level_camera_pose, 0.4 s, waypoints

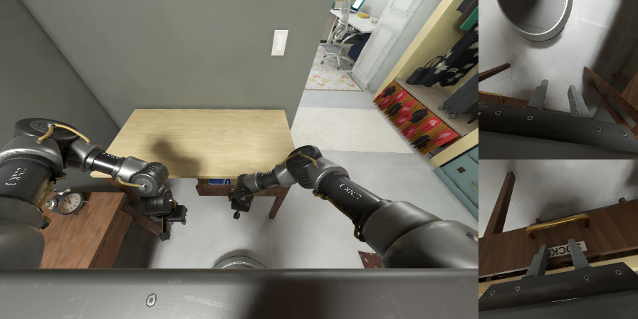R 9 772 384, 0 80 60, -100 0 1, 40. L -251 673 201, 0 100 0, -100 0 0, 40. Base. Head 0 52. Camera 1504, 0 79 61, 100 0 0
R502693346500580560400500501040 L437668300500600500400500500040 B500500500 E500500

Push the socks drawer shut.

R502693352500577563400500500040
